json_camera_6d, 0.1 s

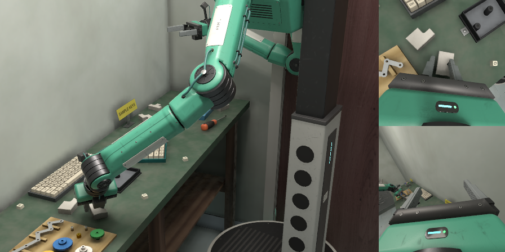R -55 -388 1950, -90 20 -39, -44 -32 84, 110. L -280 234 1399, -21 56 80, 92 -17 36, 36. Camera 801, -1 -92 -40
{"right": {"position": [-0.055, -0.388, 1.950], "rotation": [-0.047, -0.926, -0.375, -0.437, -0.319, 0.841], "gripper": 0.110}, "left": {"position": [-0.280, 0.234, 1.399], "rotation": [-0.341, -0.809, 0.478, 0.917, -0.173, 0.360], "gripper": 0.036}}

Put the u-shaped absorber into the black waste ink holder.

{"right": {"position": [-0.055, -0.388, 1.950], "rotation": [-0.045, -0.927, -0.373, -0.436, -0.318, 0.842], "gripper": 0.110}, "left": {"position": [-0.280, 0.237, 1.400], "rotation": [-0.341, -0.809, 0.479, 0.917, -0.173, 0.360], "gripper": 0.036}}
